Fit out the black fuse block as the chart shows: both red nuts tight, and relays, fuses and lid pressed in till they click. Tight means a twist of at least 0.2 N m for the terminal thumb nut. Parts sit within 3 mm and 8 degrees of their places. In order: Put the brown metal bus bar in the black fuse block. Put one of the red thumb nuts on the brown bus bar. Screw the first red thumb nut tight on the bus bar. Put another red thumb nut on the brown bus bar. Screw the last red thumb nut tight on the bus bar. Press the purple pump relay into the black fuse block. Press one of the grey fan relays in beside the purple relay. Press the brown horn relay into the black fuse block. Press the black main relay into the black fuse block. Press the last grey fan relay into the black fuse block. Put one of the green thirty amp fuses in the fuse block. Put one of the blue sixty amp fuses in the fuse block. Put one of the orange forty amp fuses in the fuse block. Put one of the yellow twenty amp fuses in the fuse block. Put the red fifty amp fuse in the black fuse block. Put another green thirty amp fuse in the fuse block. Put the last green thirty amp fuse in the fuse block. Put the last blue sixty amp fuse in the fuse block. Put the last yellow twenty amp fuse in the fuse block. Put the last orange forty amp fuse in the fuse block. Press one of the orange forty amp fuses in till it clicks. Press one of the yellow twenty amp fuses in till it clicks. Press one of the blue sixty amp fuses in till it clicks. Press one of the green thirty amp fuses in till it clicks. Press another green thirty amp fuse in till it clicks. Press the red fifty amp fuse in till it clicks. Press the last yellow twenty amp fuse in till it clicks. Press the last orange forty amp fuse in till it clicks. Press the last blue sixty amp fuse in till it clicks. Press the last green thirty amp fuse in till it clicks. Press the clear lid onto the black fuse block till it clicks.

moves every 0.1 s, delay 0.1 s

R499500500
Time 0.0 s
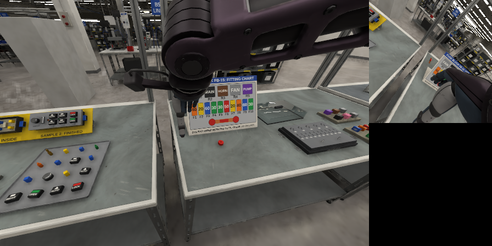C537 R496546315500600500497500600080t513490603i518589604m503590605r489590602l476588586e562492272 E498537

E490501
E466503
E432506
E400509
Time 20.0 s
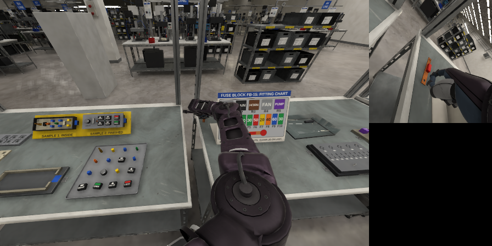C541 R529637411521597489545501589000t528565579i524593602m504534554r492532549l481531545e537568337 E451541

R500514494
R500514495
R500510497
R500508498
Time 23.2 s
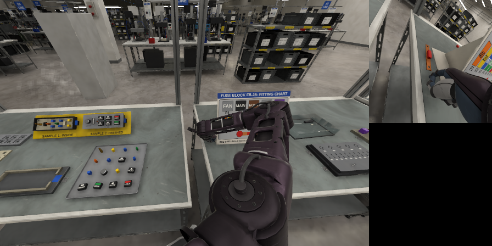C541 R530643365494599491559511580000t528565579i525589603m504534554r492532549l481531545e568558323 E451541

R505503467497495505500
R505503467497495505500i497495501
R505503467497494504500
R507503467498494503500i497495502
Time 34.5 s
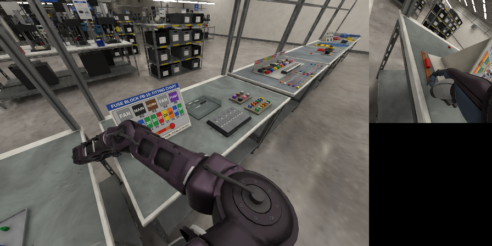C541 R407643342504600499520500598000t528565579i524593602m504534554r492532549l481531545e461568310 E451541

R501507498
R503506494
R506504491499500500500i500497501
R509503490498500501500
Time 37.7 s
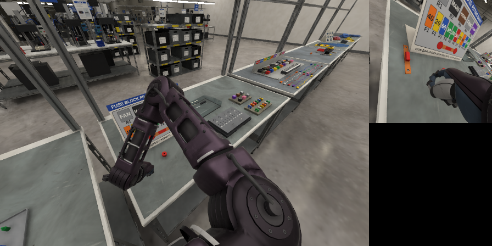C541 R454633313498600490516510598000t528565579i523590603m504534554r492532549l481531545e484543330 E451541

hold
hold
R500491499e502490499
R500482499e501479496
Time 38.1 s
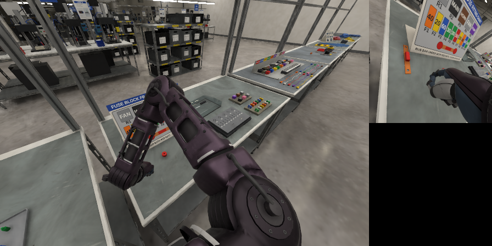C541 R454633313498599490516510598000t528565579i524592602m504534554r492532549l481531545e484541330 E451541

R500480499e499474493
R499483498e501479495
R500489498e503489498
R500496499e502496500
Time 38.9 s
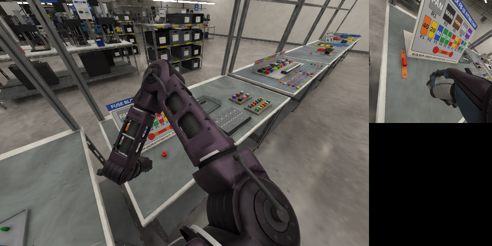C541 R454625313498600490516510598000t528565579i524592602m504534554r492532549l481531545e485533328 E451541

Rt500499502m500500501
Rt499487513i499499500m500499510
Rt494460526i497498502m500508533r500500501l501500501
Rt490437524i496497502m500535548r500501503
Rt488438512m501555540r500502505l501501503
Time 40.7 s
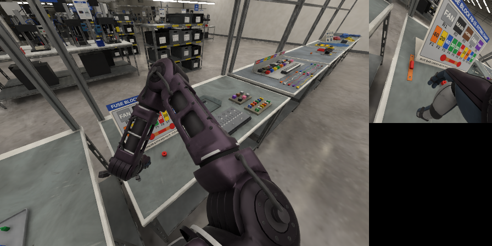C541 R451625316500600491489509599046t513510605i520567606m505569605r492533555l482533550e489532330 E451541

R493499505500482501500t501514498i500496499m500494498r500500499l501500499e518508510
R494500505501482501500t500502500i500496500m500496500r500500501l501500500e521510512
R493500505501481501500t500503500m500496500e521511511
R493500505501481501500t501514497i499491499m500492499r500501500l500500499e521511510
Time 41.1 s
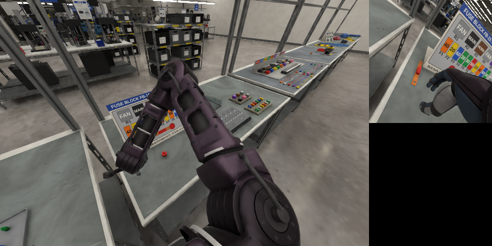C541 R448625319501600491462509592030t513519604i520562605m505562605r492533555l482533550e497536334 E451541

R493499505501482501500t499500500i500499500m500499500l500499500e521511509
R494500505501482501500l500499500e521511508
R494500505500482501500l500500501e521510507
R494499505500482501500r500500501e521510506
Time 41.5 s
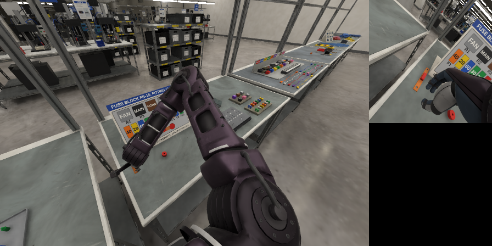C541 R445625321502600493438507578026t513520604i520560605m505560605r492534555l482532550e505540337 E451541

R493499505501482501500e519510505
R493500505501481501500t500499500e517509504
R493500505500481501500e515508503
R494499505500482501500e512507502
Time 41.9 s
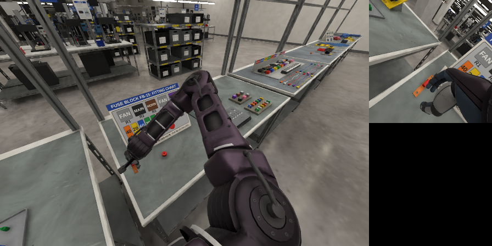C541 R442625324503600494419506558029t512518604i520560605m505560605r492534556l482533550e512544339 E451541

R494499505501482501500e511506502
R493500505501482501500e507504501
R494501505500482501500e507503501
R494499505500481501500e503500500
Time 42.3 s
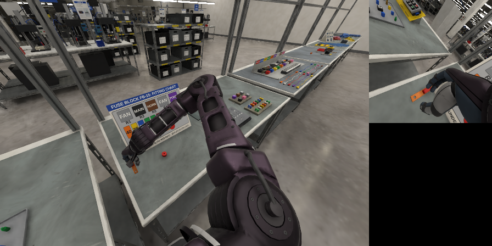C541 R439625327503600495406505534030t512518604i520560605m505560605r492534556l482533550e515546339 E451541

R494499505501481501500e501499500
R493500505501481501500e498498500
R493500504501481501500e494496499
R494500505501482501500e493498499
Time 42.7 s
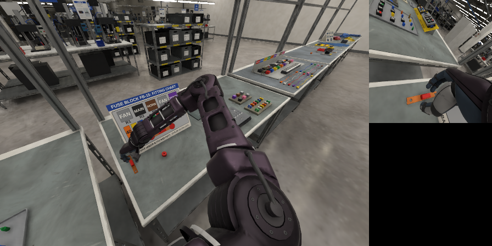C541 R437625329503600497400503507030t512518604i520560605m505560605r492534556l482533550e514545339 E451541

R493499506501482501500e496505500
R493499505501482501500e501518502
R494500504501481501500
R495500505501481501500
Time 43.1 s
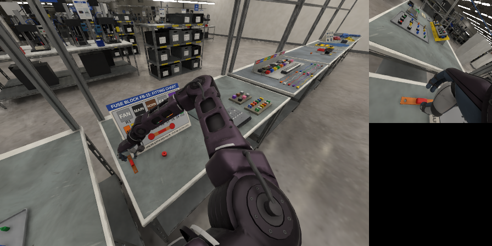C541 R434625332502600499402502480030t512518604i520560605m505560605r492534556l482533550e514550340 E451541

R494499505501481501500
R494499505501481501500
R494500504501481501500
R494508503500483501500
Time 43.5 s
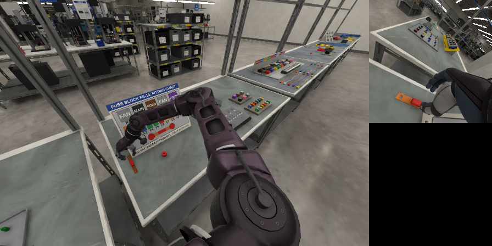C541 R431625335501600500411501454030t512518604i520560605m505560605r492534556l482533550e511558339 E451541

R496521502500488500500
R498529501501493500500
R499530500501497500500e491517496
R500522499e494511497
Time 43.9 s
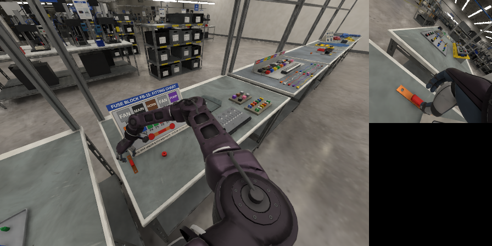C541 R429634336500600500420500440030t512518604i520560605m505560605r492534556l482533550e505566337 E451541

hold
hold
hold
hold
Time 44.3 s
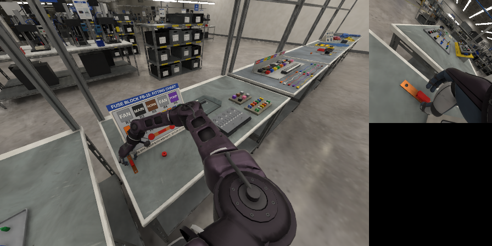C541 R429639337500600500420500440030t512518604i520560605m505560605r492534556l482533550e505568337 E451541

R500500499
hold
R500504498
R500508498
R499510498
R499508499
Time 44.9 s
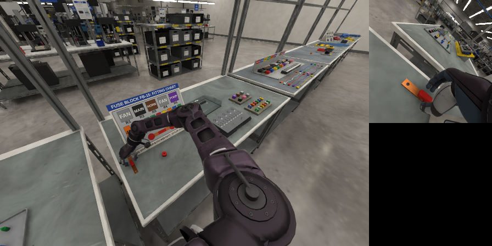C541 R429642336500600500420500440030t512518604i520560605m505560605r492534556l482533550e504570337 E451541

R500505499
hold
hold
hold
hold
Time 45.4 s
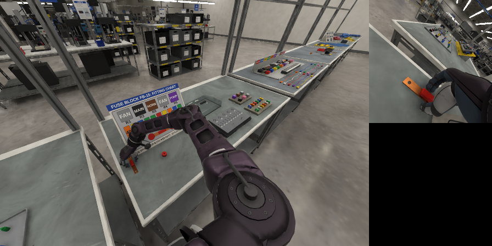C541 R429643336500600500420500440030t512518604i520560605m505560605r492534556l482533550e504571336 E451541

Rt500505500i500495500m500496500
hold
Ri500495500m500496500
Rt500504500i500495500m500496500
Rt500504500i500495500m500496500
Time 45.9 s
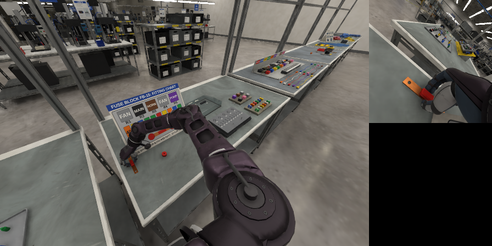C541 R429643336500600500420500440020t512523604i520555605m505556605r492534556l482533550e504571336 E451541

Ri500495500m500496500
Rt500504500i500494500m500495500
Rt500504500i500494500m500496500
Rt500499500i500499499m500495500
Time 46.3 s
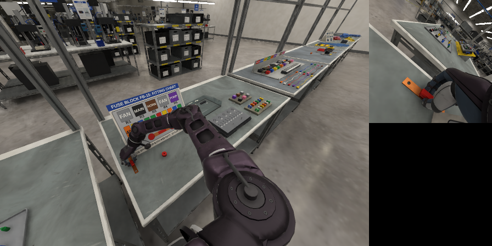C541 R429643336500600500420500440012t512526605i520550606m505551605r492534556l482533550e504571336 E451541

Ri500500499m500497500
Rt501508498i499495498m500498499r500500499l500500499
Rt502517495i499491497m500496497r500500497l500500498
R501498498t502521493i498489497m500494496l501500498
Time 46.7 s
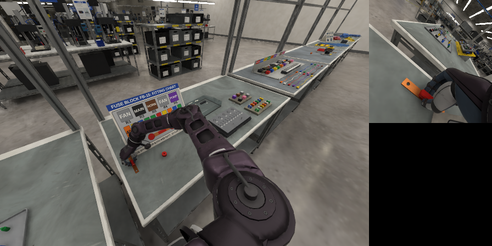C541 R429643336500600500420500440010t513526605i520548605m505549605r492534555l482533550e504571336 E451541

R504492494l501500498
R508485488m499493497r500500498l501501498
R515482480t503518494r500500498
R519483475r500500498l500500498e523481506
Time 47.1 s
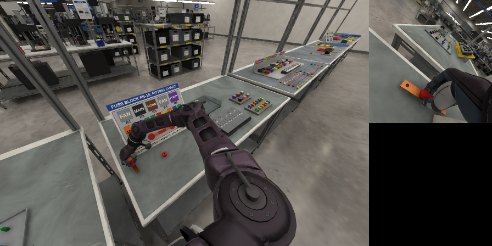C541 R433638332500600500420501440009t512527604i520548606m505550605r492534552l483534547e509566338 E451541

R519485475e520482505
R516488479i498489496r500500498l500500498e516486503
R509493487
hold
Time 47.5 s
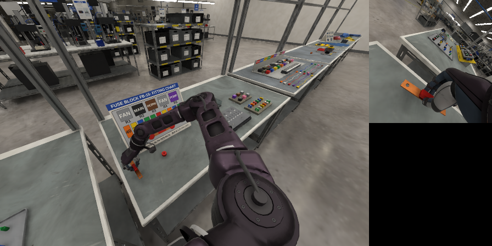C541 R439633324500600501420500440009t512527604i520548606m505550605r492534550l482533545e515560340 E451541

Rr500500498l500501498
hold
hold
hold
R500488499r500501499l500501499
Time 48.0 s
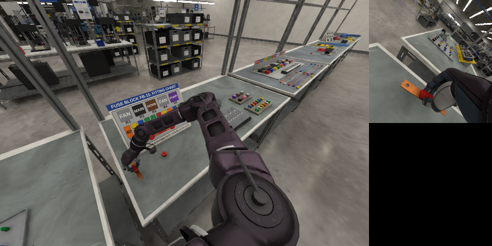C541 R439633324500600500420500440009t512527604i520548606m505550605r492534548l482534543e516560340 E451541

R500477499
R500474499
R500477498
R500485498t504517494r499501500
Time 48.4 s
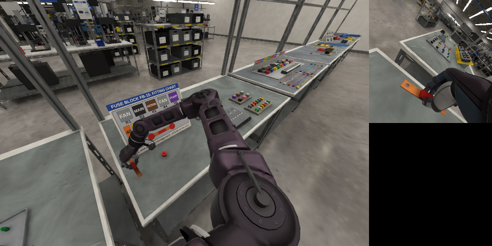C541 R439625324500600500420500440009t512527604i520548606m505550605r492535547l482535543e518556340 E451541

hold
hold
hold
hold
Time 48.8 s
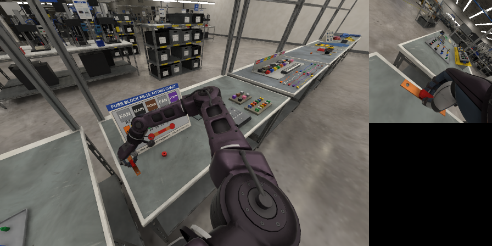C541 R439622324500600500420500440009t512527604i520548606m505550605r491536547l482535542e518555340 E451541

Ri497488495 B500499499
R500499499 B498494490
B495485475
B492474459
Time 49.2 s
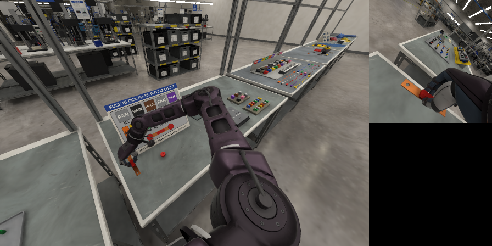C541 R440622324501600500420501440009t512527604i519548606m505549605r491536547l482535542e520555341 E451541

B490466446
B487461437
B486461435
B487462438
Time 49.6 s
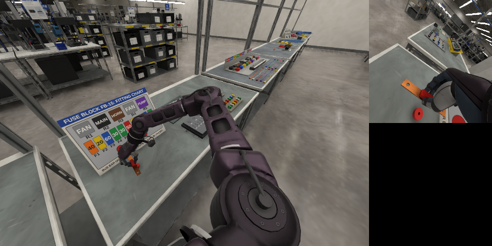C541 R440622324500600500420500440009t512527604i519548606m505549605r491536547l482535542e519555339 E451541

B490468447
B492475459
B495485474
hold
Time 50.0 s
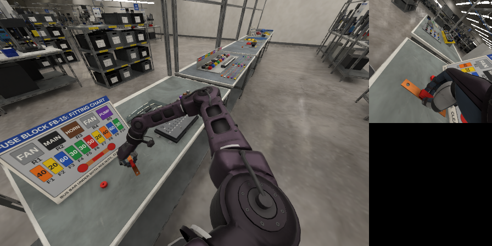C541 R439622323500600500420500440009t512527604i519548606m505549605r491536547l482535542e516555339 E451541

hold
hold
hold
hold
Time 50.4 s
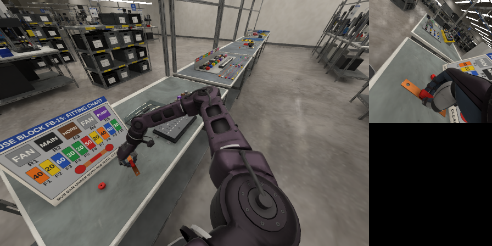C541 R439622324501600500420501440009t512527604i519548606m505549605r491536547l482535542e519555340 E451541

hold
hold
hold
R505499507500504500500
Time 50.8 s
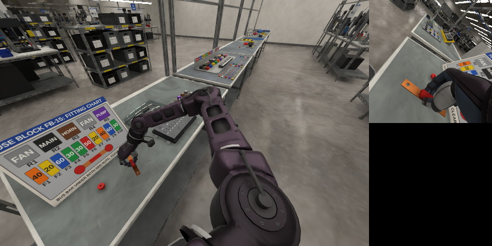C541 R439622324500600500420500440009t512527604i519548606m505549605r491536547l482535542e518555340 E451541

R513499517500508500500t502517494m500494498
R520499527499512500500
R524500533499515500500
R526500536499517500500
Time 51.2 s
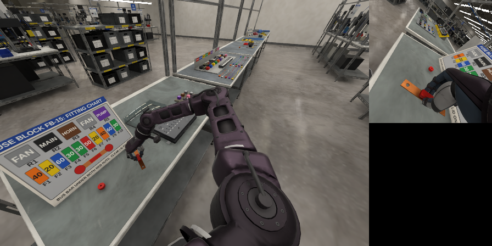C541 R447622335500600499411500455009t512527604i519548606m505550605r491536547l482535542e528556339 E451541

R527499536500518501500
R527499537500518501500e527497496
R526499537499517500500
R526499538499518500500
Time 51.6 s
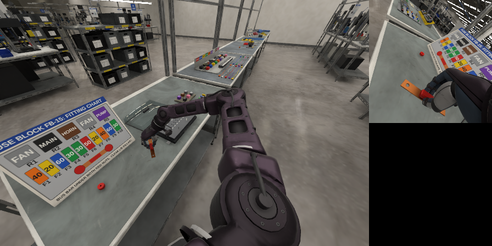C541 R458622351499600498402498479009t512527604i519548606m505550605r491536547l482535542e539555338 E451541

R527500538500518500500
R527500538500518500500
R526499537499517500500
R527499538499517500500
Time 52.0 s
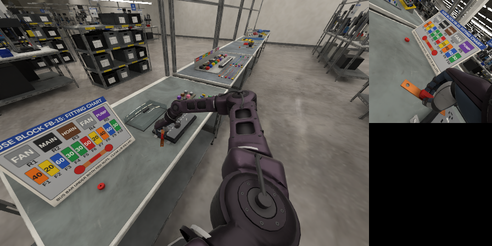C541 R470622368498600496400498506009t512527604i519548606m505550605r491536547l482535542e546557335 E451541

R527499537500518500500e508498498
R526499537500518500500
R526499538500518500500
R526500537500517500500
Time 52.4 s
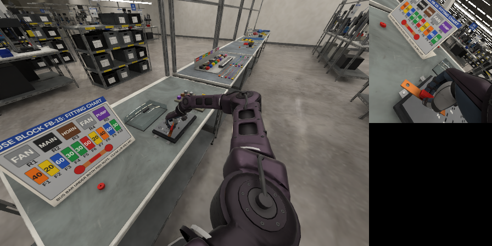C541 R482622385496600496405498532009t512527604i519548606m505550605r491536547l482535542e548557335 E451541

R527500537500517500500
R525500535499517500500
R523502532500516500500
R516511522500511500500
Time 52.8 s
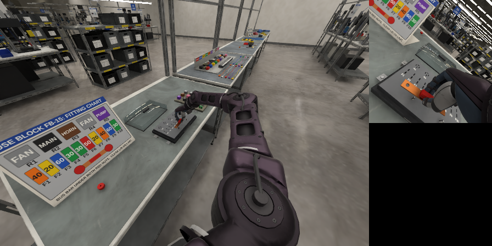C541 R493623401495600496416498555009t512527604i519548606m505550605r491536547l482535542e545559336 E451541

R508519511500505500500
R502514503
hold
R500499498501501499500
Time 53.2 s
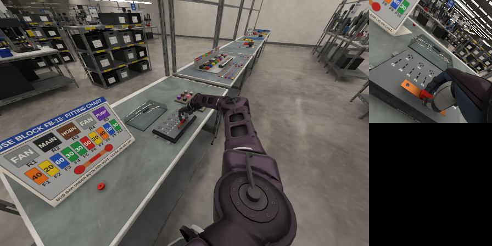C541 R495629404494600495419498559009t512527604i519548606m505550605r491536547l482535542e542562336 E451541

hold
hold
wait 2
R498498498t504517495i498487495m499493497
hold
